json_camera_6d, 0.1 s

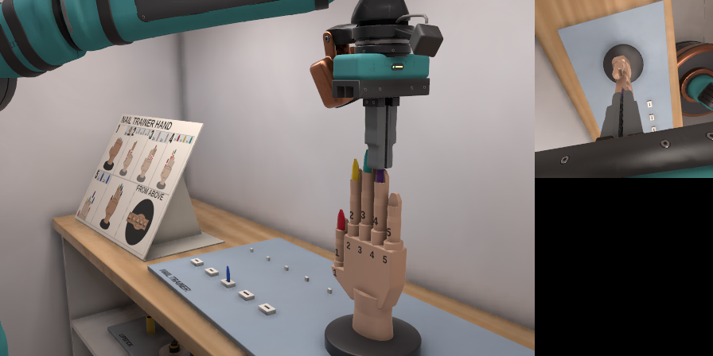R 135 -24 636, 2 98 19, -85 12 -52, 2. Camera 363, -2 -98 -19
{"arm": {"position": [0.135, -0.024, 0.636], "rotation": [0.532, 0.155, -0.832, -0.846, 0.118, -0.519], "gripper": 0.002}}

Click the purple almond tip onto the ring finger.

{"arm": {"position": [0.134, -0.026, 0.636], "rotation": [0.532, 0.154, -0.832, -0.846, 0.118, -0.519], "gripper": 0.020}}
